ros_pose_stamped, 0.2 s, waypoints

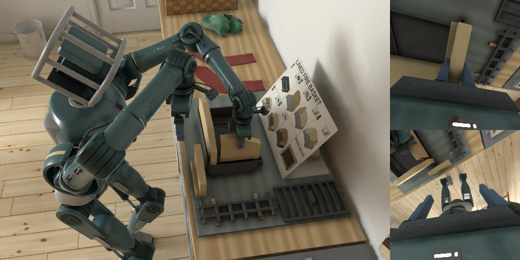R 346 -67 443, 0 0 -100, 0 -100 0, 110. L 518 108 172, 0 0 -100, 25 -97 0, 25. Base. Camera 482 -799 1225, -9 67 -74, 99 13 -1
right_pose: {position: {x: 0.3464, y: -0.0670, z: 0.4428}, orientation: {x: -1.000, y: 0.000, z: 0.000, w: 0.000}}
right_gripper: {position: 0.1100}
left_pose: {position: {x: 0.5181, y: 0.1077, z: 0.1717}, orientation: {x: 0.992, y: 0.127, z: -0.003, w: 0.002}}
left_gripper: {position: 0.0248}
base: {forward: 0.0000, left: 0.0000, turn_left: 0.000}

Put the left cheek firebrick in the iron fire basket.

right_pose: {position: {x: 0.3460, y: -0.0672, z: 0.4430}, orientation: {x: -1.000, y: 0.000, z: 0.000, w: 0.000}}
left_pose: {position: {x: 0.5177, y: 0.1078, z: 0.1701}, orientation: {x: 0.992, y: 0.127, z: -0.002, w: 0.002}}
left_gripper: {position: 0.0003}
